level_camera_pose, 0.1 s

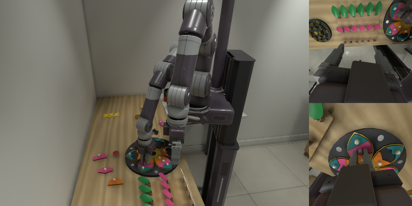R -46 726 774, 1 100 1, -90 0 45, 19. L 77 477 557, 0 100 0, 10 0 99, 94. Base. Camera 1574, 0 45 89, 100 0 0
R488681443501600501410500545019 L519619389500600500510500599094 B500500500

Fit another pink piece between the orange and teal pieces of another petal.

R490678450501600501413500549026
